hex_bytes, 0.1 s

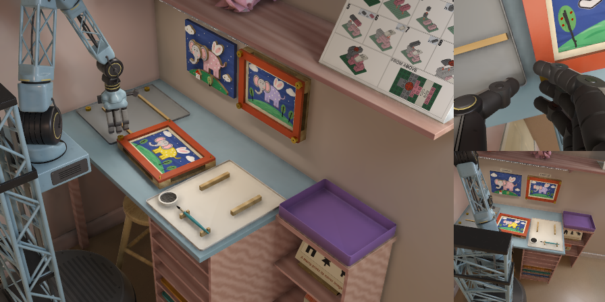R -451 1388 2137, 0 100 0, 32 0 -95, 29, tips 0 -27 176, 30 14 178, 0 25 178, -30 19 178. Base. Camera 1482, 0 58 82, 100 0 0

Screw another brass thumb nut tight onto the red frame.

82C7798018007E45EABAE80080080080081C7FE8007F2800800800800800800800
